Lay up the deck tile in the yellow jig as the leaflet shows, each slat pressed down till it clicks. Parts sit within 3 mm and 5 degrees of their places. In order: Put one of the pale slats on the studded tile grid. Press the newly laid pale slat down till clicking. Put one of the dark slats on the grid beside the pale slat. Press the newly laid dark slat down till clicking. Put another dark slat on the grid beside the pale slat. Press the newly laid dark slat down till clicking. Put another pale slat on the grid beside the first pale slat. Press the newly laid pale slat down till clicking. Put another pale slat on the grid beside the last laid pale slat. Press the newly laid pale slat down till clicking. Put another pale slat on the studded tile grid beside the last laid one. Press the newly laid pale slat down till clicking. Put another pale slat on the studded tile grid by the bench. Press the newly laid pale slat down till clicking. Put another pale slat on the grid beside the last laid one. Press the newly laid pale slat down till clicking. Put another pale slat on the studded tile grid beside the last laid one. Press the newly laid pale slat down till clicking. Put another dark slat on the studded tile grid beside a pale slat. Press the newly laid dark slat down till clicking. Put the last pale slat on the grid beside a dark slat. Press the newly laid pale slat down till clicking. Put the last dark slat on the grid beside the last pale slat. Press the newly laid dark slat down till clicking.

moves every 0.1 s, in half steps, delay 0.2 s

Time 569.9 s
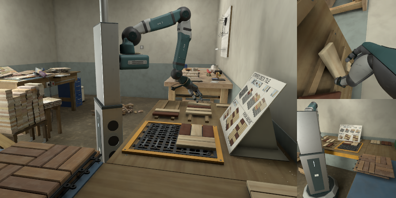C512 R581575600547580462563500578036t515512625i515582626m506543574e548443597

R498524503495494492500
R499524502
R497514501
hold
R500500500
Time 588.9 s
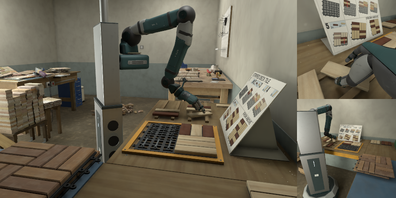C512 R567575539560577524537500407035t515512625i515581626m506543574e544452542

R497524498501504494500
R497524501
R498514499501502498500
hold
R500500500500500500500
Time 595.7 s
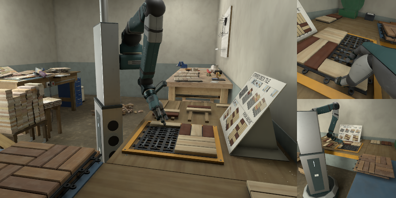C512 R516575495553584488476501403031t515515625i515578626m506543574e502448505

R500498500500500500500t500503500i500494500
Rt500503500i500496500
Rt500500499
Rt500505499i500494499m500500499
R500502500t500502499i500497499m499500500
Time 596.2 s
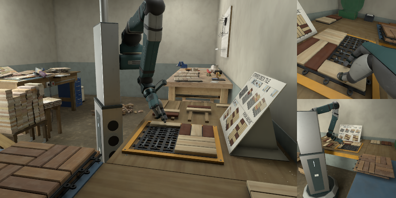C512 R515574495553584487477500403013t515526624i515565626m506543574e502448505

R500504500t500506499i500494498m500500499
R500506500t500501500i500503500m500500501
R500506500t500502500i500499500m500501500
R500504500t501505499i501495499m500500497
R500504500t501510498i502489497
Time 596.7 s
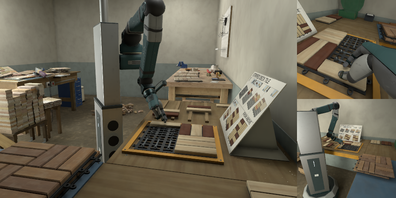C512 R516575495553584487477500403007t515530624i516562625m506543574e502449505

R500504500t499498501i499504501m500500501
R500504500m500500502
R499504502t499493502
R499506502m500500501
R502512501
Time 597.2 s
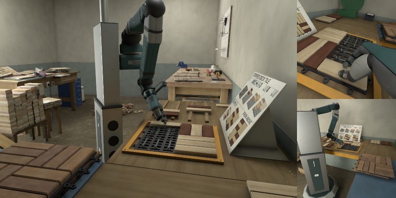C512 R515576495553584487477500403006t516532624i515563625m506544573e502450504

R502516501t499496500i500502500
R500522500t499496501i500502500
R500524500t498495501i499503500
R503524499i499503501
R503522499
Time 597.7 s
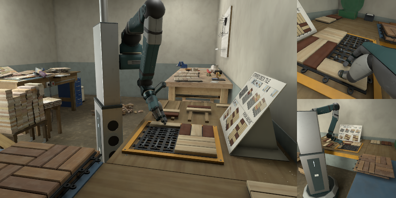C512 R515577495553583486476499403006t517532623i516563625m506544574e502452504

R501514498t498495501
R503502499t498494501i499504500
R503492499t498493501i499505501
R500482500
hold
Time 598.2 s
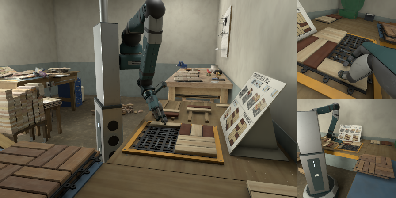C512 R516576495553584487477500403012t516528624i515566625m506544574e502450505

R500494500i500501500
hold
hold
R518494516498492499500t500495500i500505500
R538490533496484500500t500487500i500513500
